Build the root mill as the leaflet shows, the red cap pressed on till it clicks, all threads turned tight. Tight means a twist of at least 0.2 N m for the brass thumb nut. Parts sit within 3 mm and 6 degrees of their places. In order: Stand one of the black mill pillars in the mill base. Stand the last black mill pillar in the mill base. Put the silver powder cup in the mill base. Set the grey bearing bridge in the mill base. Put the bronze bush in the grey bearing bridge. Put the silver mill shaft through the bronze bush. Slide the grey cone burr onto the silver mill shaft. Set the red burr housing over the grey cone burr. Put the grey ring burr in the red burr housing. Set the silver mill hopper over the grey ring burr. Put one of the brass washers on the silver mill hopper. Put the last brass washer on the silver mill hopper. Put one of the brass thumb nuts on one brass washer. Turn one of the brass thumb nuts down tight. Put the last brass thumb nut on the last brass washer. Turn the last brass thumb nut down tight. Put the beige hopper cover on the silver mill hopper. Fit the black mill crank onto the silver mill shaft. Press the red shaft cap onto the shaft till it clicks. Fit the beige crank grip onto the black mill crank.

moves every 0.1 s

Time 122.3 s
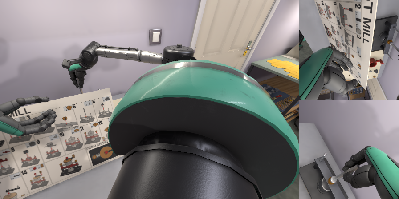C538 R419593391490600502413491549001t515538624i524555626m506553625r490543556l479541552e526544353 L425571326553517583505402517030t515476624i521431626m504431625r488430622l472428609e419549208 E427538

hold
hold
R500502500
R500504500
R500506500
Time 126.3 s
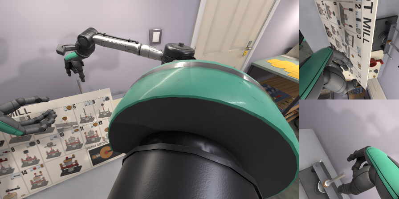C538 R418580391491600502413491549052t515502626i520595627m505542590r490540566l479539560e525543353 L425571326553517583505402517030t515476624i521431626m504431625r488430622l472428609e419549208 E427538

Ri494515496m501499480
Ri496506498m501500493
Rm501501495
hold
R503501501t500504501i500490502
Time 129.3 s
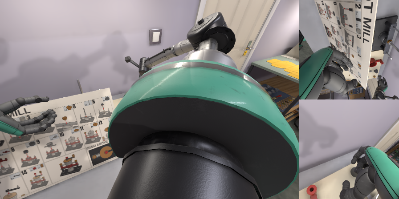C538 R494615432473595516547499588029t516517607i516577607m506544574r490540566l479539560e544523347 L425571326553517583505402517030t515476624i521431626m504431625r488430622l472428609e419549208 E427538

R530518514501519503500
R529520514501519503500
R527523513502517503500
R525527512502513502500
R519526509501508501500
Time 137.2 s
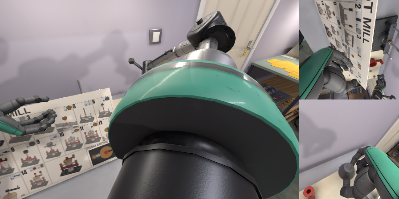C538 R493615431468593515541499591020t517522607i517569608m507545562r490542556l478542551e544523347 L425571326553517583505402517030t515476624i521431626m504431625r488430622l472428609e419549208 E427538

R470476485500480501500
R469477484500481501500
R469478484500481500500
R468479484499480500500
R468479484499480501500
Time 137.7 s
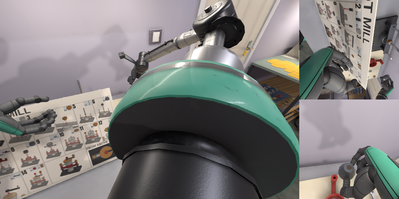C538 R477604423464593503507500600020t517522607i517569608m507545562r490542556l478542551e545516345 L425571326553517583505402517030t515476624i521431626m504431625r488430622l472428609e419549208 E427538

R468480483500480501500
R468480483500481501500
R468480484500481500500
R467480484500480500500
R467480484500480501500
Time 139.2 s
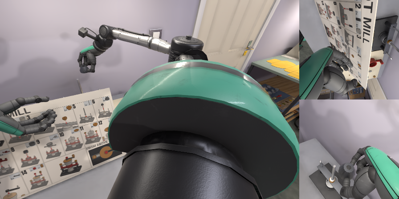C538 R426577396478593469417499556020t517522607i517569608m507545562r490542556l478542551e530537353 L425571326553517583505402517030t515476624i521431626m504431625r488430622l472428609e419549208 E427538

R468507485500490500500
R477512489
R488512493
R497508497
R500502499
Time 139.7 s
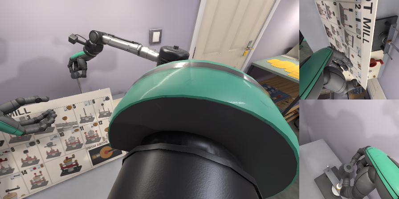C538 R418582392480593468414499551020t517522607i517569608m507545562r490542556l478542551e522545353 L425571325553517583505402517030t515476624i521431626m504431625r488430622l472428609e419549208 E427538

hold
R500499500
hold
hold
R501499500500499500500
R501501499
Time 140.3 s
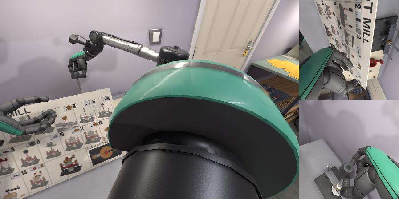C538 R418583392480593468414499551020t517522607i517569608m507545562r490542556l478542551e522545353 L425571326553517583505402517030t515476624i521431626m504431625r488430622l472428609e419549208 E427538

R501502499
R502504499500499499500
R502504499
R502505499
R501505500
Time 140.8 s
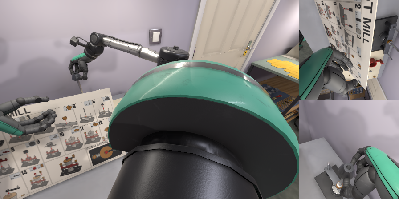C538 R418585392481593468413500550020t517522607i517569608m507545562r490542556l478542551e522545353 L425571326553517583505402517030t515476624i521431626m504431625r488430622l472428609e419549208 E427538

R501505500499499500500
R501504499
R500503499500500500500
R500502499
hold
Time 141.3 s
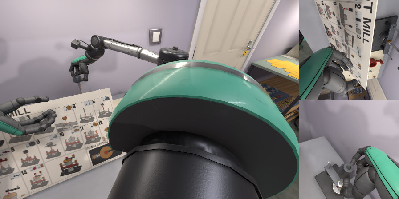C538 R419587392482593467413500550020t517522607i517569608m507545562r490542556l478542551e522546353 L425571325553517583505402517030t515476624i521431626m504431625r488430622l472428609e419549208 E427538

hold
hold
R500503500
R500509500
R501517500
R501523500
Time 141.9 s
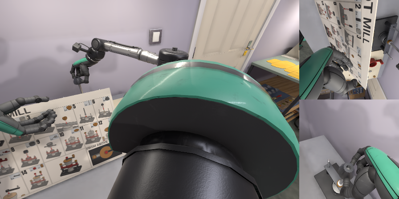C538 R419591392482593467413500550020t517522607i517569608m507545562r490542556l478542551e522547353 L425571326553517583505402517030t515476624i521431626m504431625r488430622l472428609e419549208 E427538

R500527500
R500528500
R500528500
R501528500
R501525499
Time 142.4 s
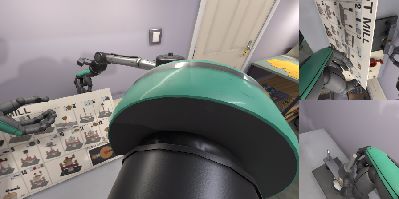C538 R419606392482593467413500549020t517522607i517569608m507545562r490542556l478542551e520551353 L425571325553517583505402517030t515476624i521431626m504431625r488430622l472428609e419549208 E427538

R501523500
R500520500
R500518500
R500513500e496502500
R500509499
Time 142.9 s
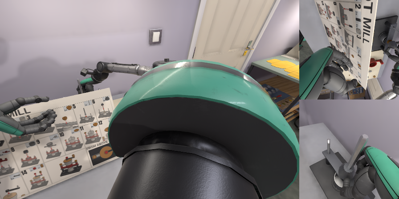C538 R419617392482593467413501549020t517522607i517569608m507545562r490542556l478542551e518555352 L425571325553517583505402517030t515476624i521431626m504431625r488430622l472428609e419549208 E427538

R501504500
hold
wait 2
Rt500513496i502487495r500501500
Rt500504499i501495499r500501500
Rt500499500i500501500r500499500
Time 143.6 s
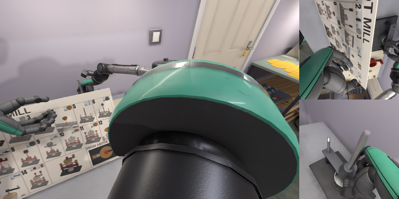C538 R419618392481593467413500550021t517522607i517570608m507545562r490543556l478542551e518555352 L425571326553517583505402517030t515476624i521431626m504431625r488430622l472428609e419549208 E427538

Rt500498500r500499500
Rt500498500i500502500
Rt499497500i499502500
Rt499495500i499506499m500499502r500500501l500499501
Rt499497500m500499506r500498503
Rr500499506l501498505
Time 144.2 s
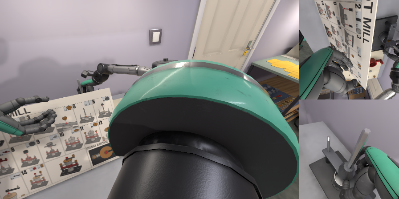C538 R419618392482593467413500550029t516516607i516576607m507544565r490541557l478541552e518555352 L425571326553517583505402517030t515476624i521431626m504431625r488430622l472428609e419549208 E427538

Rm500500506l501499503
Rm500500506r500500503l501499505
Rr500500502l500499504
Rm500500503r500500502l500499504
Rr500500502
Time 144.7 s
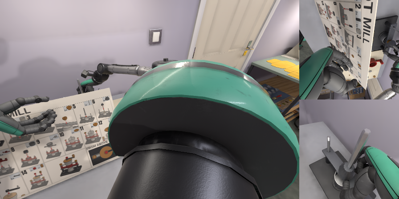C538 R419618392482593467413500550029t516516607i516577607m507544574r490541564l478539559e518555352 L425571326553517583505402517030t515476624i521431626m504431625r488430622l472428609e419549208 E427538

Rr500500502
R500495500r500500502
R500488500
R500477500
R500468499
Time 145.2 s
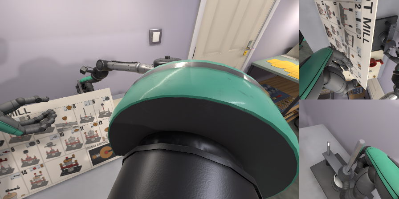C538 R419612392482593467413500550029t516516607i516577607m507544574r490540566l478539560e519553352 L425571325553517583505402517030t515476624i521431626m504431625r488430622l472428609e419549208 E427538

R500461500
R500459500
R500458500
R500459499
R499461500
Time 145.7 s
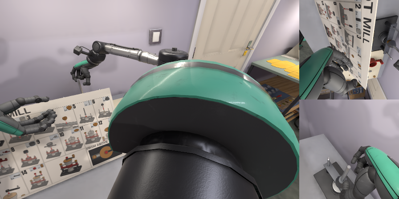C538 R419591392481593467413500550029t516516607i516577607m507544574r490540566l478539560e522547353 L425571326553517583505402517030t515476624i521431626m504431625r488430622l472428609e419549208 E427538

R499464500
R500473500
R500483499
R500492500
R500497500
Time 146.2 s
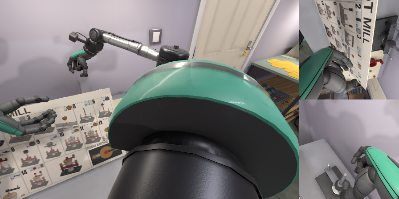C538 R419581392482593467413500550029t516516607i516577607m507544574r490540566l478539560e521545354 L425571326553517583505402517030t515476624i521431626m504431625r488430622l472428609e419549208 E427538

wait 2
Rt500500501i500501503m500500501
Rt501496508i500507511m499501512
Rt502486515i502517516m498509532
Rt499477514i504524512m499538546
Rt498478507i507518505m501559535
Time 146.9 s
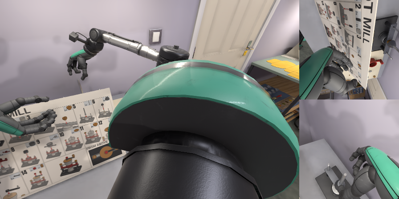C538 R419581392482593467413500550059t517502622i518597624m504555610r490540566l478539560e521545354 L425571326553517583505402517030t515476624i521431626m504431625r488430622l472428609e419549208 E427538

Rt499487501m502543517
Rt499495500m501524501
Rt499497499i501500500m500510499
hold
hold
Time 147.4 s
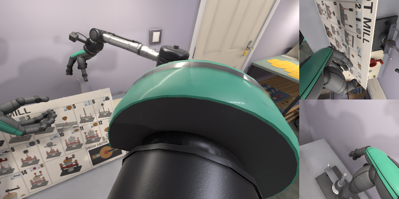C538 R419581392482593467413500550096t515487623i523605624m506605625r490540566l478539560e521545354 L425571326553517583505402517030t515476624i521431626m504431625r488430622l472428609e419549208 E427538

hold
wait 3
R505502501t500509502i500492501m500494500
R511505503500501500500
R518509504500507499500i500493500m500494500
R522512504501513499500m500495500
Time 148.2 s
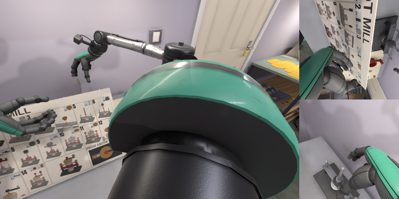C538 R424584393480593469417501555087t515496624i523596625m506599625r490540566l478539560e526542353 L425571325553517583505402517030t515476624i521431626m504431625r488430622l472428609e420549208 E427538

R526513504501516499500
R528513504502518499500
R528514504502519499500
R527515504501519499500t500498499
R527515505501518498500t500500499
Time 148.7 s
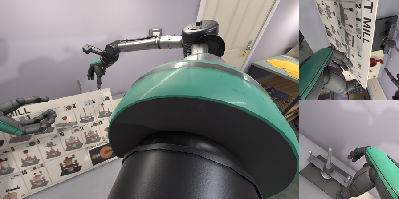C538 R437591396473594479439500579085t515496625i523596625m506596625r490540566l478539560e539527350 L425571326553517583505402517030t515476624i521431626m504431625r488430622l472428609e419549208 E427538

R528515506501519498500t500501500e511482493
R528514506501519498500
R527513505501519499500
R528515505501519498500
R527515505500519498500
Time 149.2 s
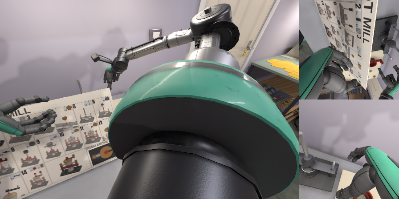C538 R451599399471595490468500595084t515497625i523596625m506596625r490540566l478539560e543518346 L425571326553517583505402517030t515476624i521431626m504431625r488430622l472428609e419549208 E427538

R527515505500519498500
R527514505500519498500
R527515505500519498500
R526515506501519498500
R526516505500519498500
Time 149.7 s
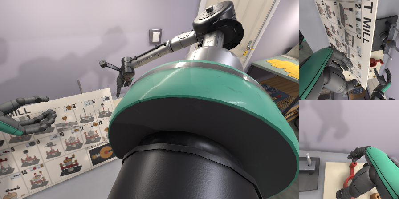C538 R465607403472596501501500600084t515497625i523596625m506596625r490540566l478539560e545517345 L425571326553517583505402517030t515476624i521431626m504431625r488430622l472428609e419549208 E427538

R525517505500519497500
R524519505500519497500
R522522504500519498500
R519524504500516498500
R516525503500513498500
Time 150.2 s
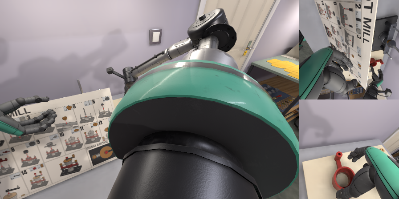C538 R477618405477597508532500595084t515497625i523596625m506596625r490540566l478539560e543521347 L425571326553517583505402517030t515476624i521431626m504431625r488430622l472428609e419549208 E427538

R510522502
R505517501500503500500
R502509500
hold
hold
R500502500
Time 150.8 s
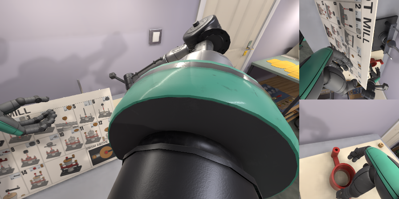C538 R479624406477597509537500593084t515497625i523596625m506596625r490540566l478539560e541525349 L425571326553517583505402517030t515476624i521431626m504431625r488430622l472428609e419549208 E427538

R500506500
R500511500
R500513500
R500511500
R501507500
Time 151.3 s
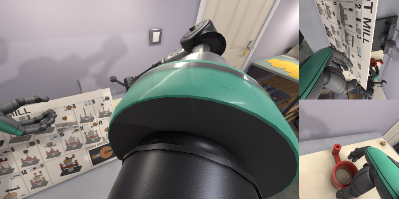C538 R479629406477597509537500593084t515497625i523596625m506596625r490540566l478539560e540528350 L425571326553517583505402517030t515476624i521431626m504431625r488430622l472428609e419549208 E427538

R500504499500499500500
hold
R500500500
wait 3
Rt500504500i500493500m500495500
hold
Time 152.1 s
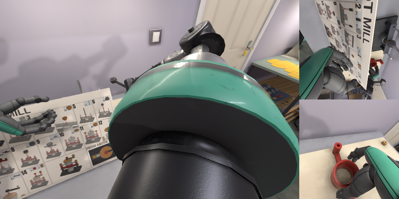C538 R479630406477597509536500593081t515498625i523594625m506595625r490540566l478539560e540528350 L425571326553517583505402517030t515476624i521431626m504431625r488430622l472428609e419549208 E427538

Rt500504499i500494500m500495500
Rt500504499i500494500m500495500
Rt500505500i500494500m500495500
Rt500506500i500494500m500495500
Rt500502500i500500501m500495500
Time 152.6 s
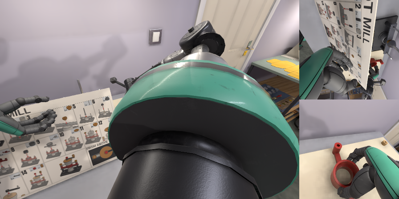C538 R479630406477597509536500593068t515504624i524587626m506586625r490540566l478539560e540528350 L425571326553517583505402517030t515476624i521431626m504431625r488430622l472428609e419549208 E427538

Rm500495500
Rt500508501i500495500m500498500
Rt501520500i499489499m500493499r500500498l501501498
Rt502532497i499484499m500487498r500500497
Rt502534495i499483498m500485497r500500497l501501497
Rr500500497
Rr500500497l500500498
Rr500500497l500500498
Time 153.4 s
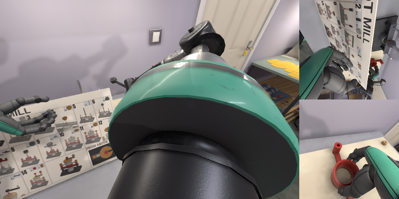C538 R479630406477597509536500593064t515506624i524585625m506585625r490540561l479540556e540528350 L425571326553517583505402517030t515476624i521431626m504431625r488430622l472428609e419549208 E427538

Rr500500497l500500498
hold
Rr500501497l500501498
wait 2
Rr500501499l500501498
hold
R500498500
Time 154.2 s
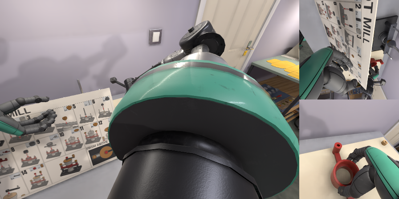C538 R479630406477597509536500593064t515506624i524585625m506585625r490542557l478542551e540528350 L425571326553517583505402517030t515476624i521431626m504431625r488430622l472428609e419549208 E427538

R500496500r499501499
R500492500
R500486500
R500484499
R500486499
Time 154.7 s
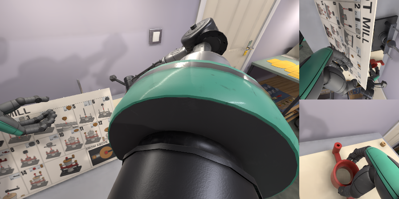C538 R479627405477597509536500593064t514506624i524585625m506585625r490543556l478542551e541526349 L425571325553517583505402517030t515476624i521431626m504431625r488430622l472428609e419549207 E427538

R500489499
hold
Rt504532495i498482498
hold
hold
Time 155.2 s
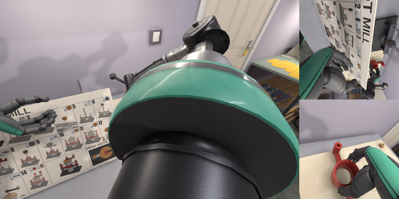C538 R479625405477597509536500593064t515506624i524585625m506585625r490543556l478542551e541525348 L425571325553517583505402517030t515476624i521431626m504431625r488430622l472428609e419549207 E427538

R500489499
R498482499
R495475498500494500500
R491472497500488500500
R488469497500483500500
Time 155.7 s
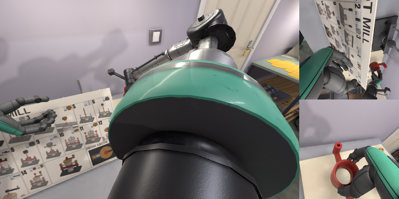C538 R477617405477597507528500596064t515506624i523585625m506585625r490543556l478542551e544521347 L425571325553517583505402517030t515476624i521431626m504431625r488430622l472428609e419549207 E427538

R486468497500481500500
R484468497499480500500
R483468497500481500500
R482469497500481500500
R482470497500480500500
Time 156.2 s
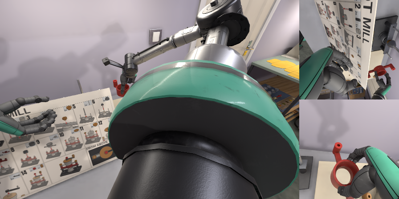C538 R468602404477597498494500600064t515506624i523585625m506585625r490543556l478542551e546513343 L425571325553517583505402517030t515476624i521431626m504431625r488430622l472428609e419549208 E427538

R481470498500480500500
R480470498500480500500
R479471497500480500500
R478472497500480501500
R478473497500481501500
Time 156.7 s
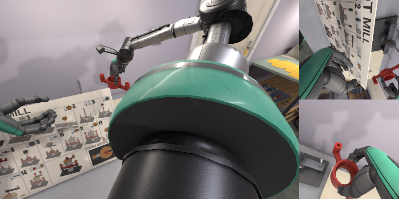C538 R458589402479597490460501592064t515506624i523585625m506585625r490543556l478542551e546511342 L425571325553517583505402517030t515476624i521431626m504431625r488430622l472428609e419549208 E427538

R477473497500481500500
R476474497500480500500t502532495
R475475496500480500500
R475476495500480500500
R475476494500480500500
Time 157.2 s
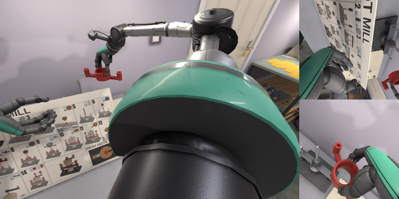C538 R446577401484597483431501572064t515506624i523585625m506585625r490543556l478542551e543521347 L425571325553517583505402517030t515476624i521431626m504431625r488430622l472428609e419549208 E427538

R474477493500480500500
R473478492500480500500
R472480491500480500500
R472483491500481501500
R472488491500482501500
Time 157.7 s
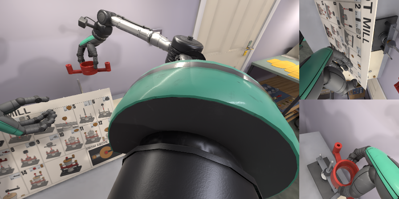C538 R432568397491597478410501544064t515506624i523585625m506585625r490543556l478542551e527539353 L425571325553517583505402517030t515476624i521431626m504431625r488430622l472428609e419549207 E427538

R472492490501483500500
R473498489501484500500
R475505489500487500500
R482515491500493500500
R489522493
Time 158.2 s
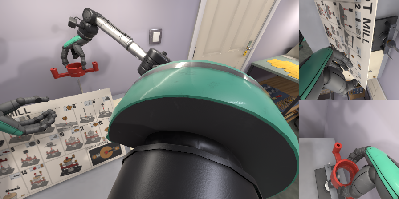C538 R419570392497597477402501520064t515506624i523585625m506585625r490543556l478542551e509549353 L425571325553517583505402517030t515476624i521431626m504431625r488430622l472428609e420549208 E427538

R496528497
R500530499e508505500
R501530499
R501529499
R501524499
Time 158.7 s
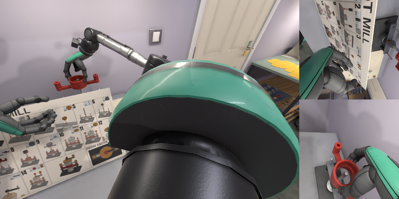C538 R418587392497597477402501521064t515506624i523585625m506585625r490543556l478542551e511552352 L425571325553517583505402517030t515476624i521431626m504431625r488430622l472428609e419549207 E427538

R501516499
R501506499
hold
R501497499
hold
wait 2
